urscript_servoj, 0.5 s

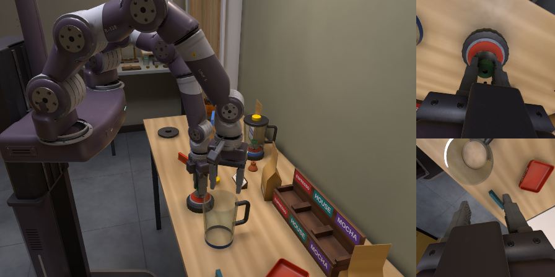R joints 6 32 25 90 0 33 -80, 470 -232 250, 0 0 -100, 96 -27 0, 58. L joints -29 53 36 75 0 15 -124, 401 -1 74, 0 0 -100, -45 89 0, 27. Torso joints 865. Base. Camera 404 -928 746, 2 89 -46, 100 -2 1
servoj([0.1033, 0.5570, 0.4316, 1.5771, 0.0004, 0.5786, -1.4021]) # right
rq_move(98) # right
servoj([-0.5083, 0.9305, 0.6319, 1.3163, -0.0026, 0.2659, -2.1587]) # left
rq_move(182) # left
set_torso([0.865])
set_base([0.000, 0.000, 0.0000])

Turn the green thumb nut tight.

servoj([0.1034, 0.5508, 0.4331, 1.5831, 0.0006, 0.5761, -1.4023]) # right
servoj([-0.5140, 0.9216, 0.6403, 1.3265, -0.0208, 0.2477, -2.1445]) # left
rq_move(129) # left
